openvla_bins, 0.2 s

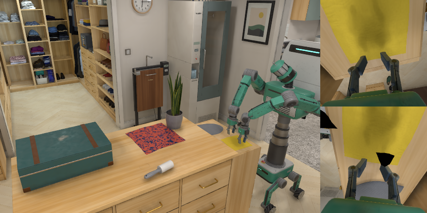R 618 226 2162, 1 92 40, -91 17 -38, 37. L 676 291 2046, 0 92 40, 91 -16 38, 37. Base. Camera 1465, 0 -92 -40

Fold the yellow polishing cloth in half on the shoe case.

127 135 130 128 128 128 81 128 128 128 128 128 128 81 128 128 128
